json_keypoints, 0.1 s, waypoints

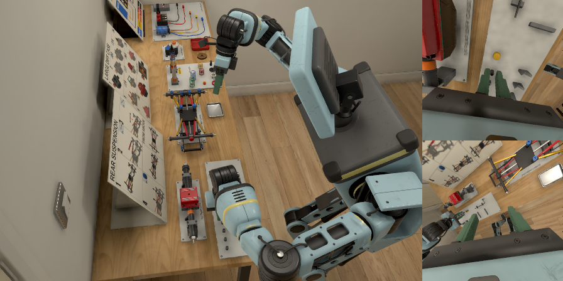R 451 -285 304, 21 21 -95, -28 -92 -27, 66. L 479 72 36, 0 0 -100, -100 -1 0, 14. Base. Camera 603 755 1147, -8 -68 -73, -99 12 0
{"right": {"points": [426.6, -311.0, 418.4, 463.7, -245.7, 315.3, 439.3, -325.1, 292.3]}, "left": {"points": [478.8, 71.8, 155.9, 462.1, 71.6, 35.9, 495.6, 72.1, 35.9]}, "base": [0.0, 0.0, 0.000]}

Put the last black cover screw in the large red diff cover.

{"right": {"points": [427.8, -311.2, 418.4, 465.1, -245.9, 315.4, 439.6, -324.9, 292.2]}, "left": {"points": [478.3, 71.8, 150.9, 462.1, 72.0, 30.8, 495.6, 72.1, 31.0]}, "base": [0.0, 0.6, 0.000]}
